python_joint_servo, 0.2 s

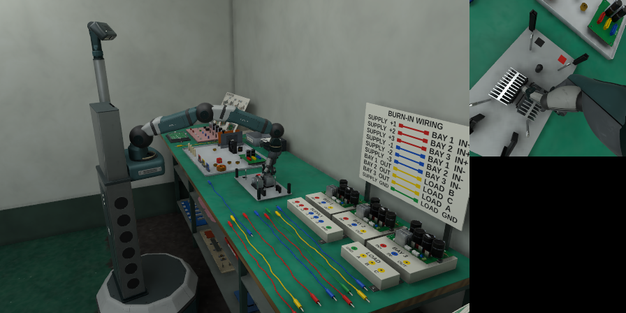R joints 29 65 47 71 -103, 607 -350 844, -20 -56 -80, 20 78 -59, 0, tips 73 45 109, 21 43 117, 6 35 74. Torso joints 581. Base. Camera -325 -1685 1527, 45 83 -33, 88 -48 -3
arm.servo_j([0.513, 1.127, 0.826, 1.231, -1.801])
arm.gripper.move(0.000)
arm.move_thumb(0.073, 0.045, 0.109)
arm.move_index(0.021, 0.043, 0.117)
arm.move_middle(0.006, 0.035, 0.074)
torso.move(0.581)
base.move(0.000, 0.000, 0.000)

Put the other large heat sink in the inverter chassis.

arm.servo_j([0.515, 1.115, 0.820, 1.248, -1.803])
arm.move_thumb(0.059, 0.058, 0.110)
arm.move_index(0.020, 0.040, 0.115)
arm.move_middle(0.006, 0.034, 0.074)
